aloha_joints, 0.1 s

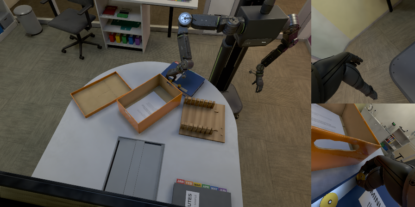R joints 79 109 -115 112 44 -75 128, 219 -609 815, 0 0 -100, -29 -96 0, 14, tips 11 26 103, 20 52 104, 4 53 104, -8 36 47, -18 35 43. L joints -26 42 -60 83 -69 -41 124, 106 244 502, 0 0 -100, -100 0 0, 81, tips 13 10 103, 18 -89 104, 3 -90 105, -11 -90 102, -24 -88 86. Torso joints 700. Base. Camera 1180 -835 1914, -57 7 -82, 10 100 1
[-0.458, 0.733, -1.043, 1.441, -1.205, -0.724, 2.166, 1.00, 0.013, 0.010, 0.103, 0.018, -0.089, 0.104, 0.003, -0.090, 0.105, -0.011, -0.090, 0.102, -0.024, -0.088, 0.086, 1.376, 1.895, -2.013, 1.957, 0.761, -1.310, 2.242, 0.18, 0.011, 0.026, 0.103, 0.020, 0.052, 0.104, 0.004, 0.053, 0.104, -0.008, 0.036, 0.047, -0.018, 0.035, 0.043, 0.700, 0.000, 0.000, 0.000]

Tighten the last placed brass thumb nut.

[-0.458, 0.732, -1.043, 1.441, -1.205, -0.724, 2.167, 1.00, 0.013, 0.010, 0.103, 0.018, -0.089, 0.104, 0.003, -0.090, 0.105, -0.011, -0.090, 0.102, -0.024, -0.088, 0.086, 1.376, 1.896, -2.012, 1.956, 0.762, -1.312, 2.242, 0.01, 0.013, 0.032, 0.102, 0.020, 0.049, 0.103, 0.004, 0.050, 0.103, -0.008, 0.036, 0.046, -0.018, 0.034, 0.043, 0.700, 0.000, 0.000, 0.000]
